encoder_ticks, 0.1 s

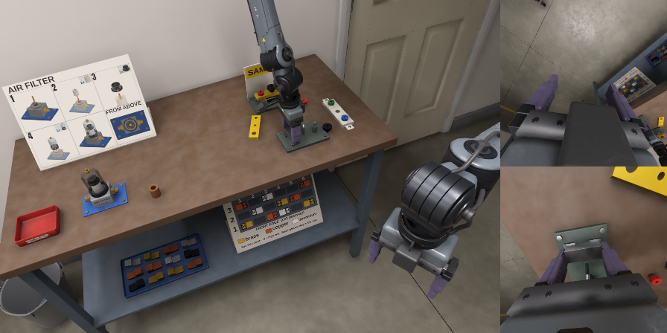R joints 2 61 -84 90 -10 -28 -58, 83 -379 41, -2 2 -100, -50 -86 0, 63. L joints 11 -2 -14 92 1 -103 12, 482 141 282, 0 0 -100, 0 -100 0, 94. Torso joints 786. Base. Camera 839 173 882, -48 -49 -73, -63 77 -10
2073,2746,1095,3073,1931,1732,1390,63,2172,2021,1893,3090,2064,879,2190,94,786,0,0,2048

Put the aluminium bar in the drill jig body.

2061,2741,1087,3075,1977,1713,1371,53,2172,2021,1893,3090,2064,879,2190,94,786,0,0,2048
